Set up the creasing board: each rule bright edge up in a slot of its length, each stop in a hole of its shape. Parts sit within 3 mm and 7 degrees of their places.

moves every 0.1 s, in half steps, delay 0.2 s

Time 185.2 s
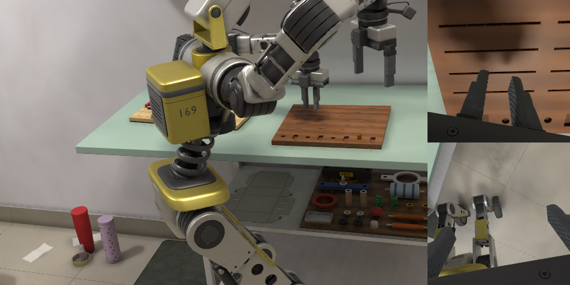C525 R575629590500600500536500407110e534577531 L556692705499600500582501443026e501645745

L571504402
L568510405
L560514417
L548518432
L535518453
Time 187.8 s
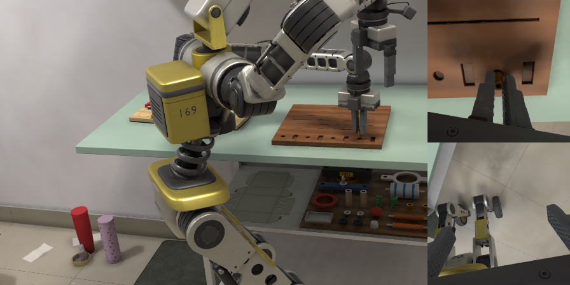C525 R575629590500600500536500407110e534577531 L582698670500600500582500443011e527647717

L461478548
L441484569500500500500
L424490586
L415494596
L411498601e399490586
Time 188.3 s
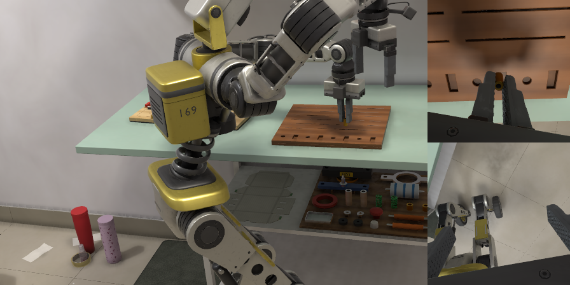C525 R575629590500600500536500407110e534577531 L569692684501600500582499443011e516646732

L410500603
L410500603
L410500603
L412500603
L413502601
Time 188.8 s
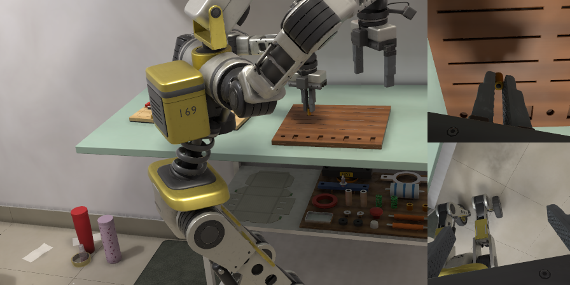C525 R575629590500600500536500407110e534577531 L545692712501600500582499443011e485643752

L411500601
L410500603
L410500603
L412500603
L412500603
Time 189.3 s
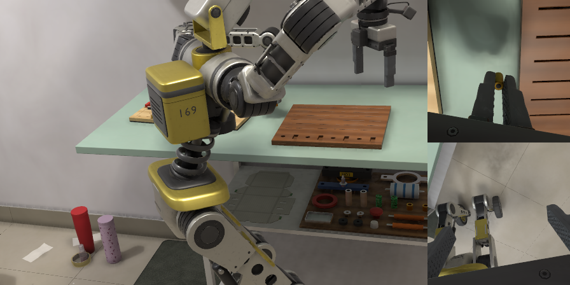C525 R575629590500600500536500407110e534577531 L521692739500600500582500443011e451632755

L410500603
L411500601
L413500601e442472472
L412500603
L412500603
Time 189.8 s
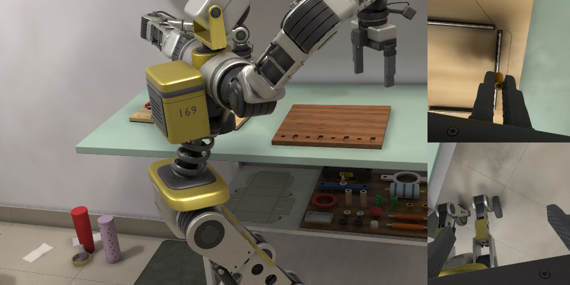C525 R575629590500600500536500407110e534577531 L497692766500600500582500443011e430620748

L411500601
L411500601
L413500601
L411500601
L411502601
